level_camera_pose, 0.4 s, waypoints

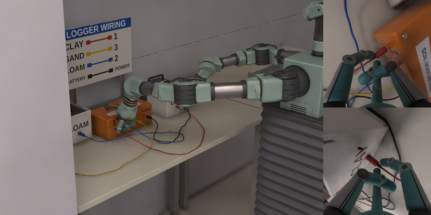R 101 917 2333, -47 88 10, 61 40 -68, 24, tips 0 28 102, 14 8 147, -14 8 147. L -179 915 2062, -30 91 27, -67 -41 62, 24, tips 0 -28 102, 14 -7 146, -13 -8 146. Base. Camera 1821, 0 37 93, 100 0 0
R525729833453588510561540432024t500500500i500500500m500500500 L455729765470591527433459562024t500500500i500500500m500500500 B500500500

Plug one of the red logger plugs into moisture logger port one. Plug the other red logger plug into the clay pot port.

R540702823458589514563541434023m501500499 L468702753470591527433459562023m500500499
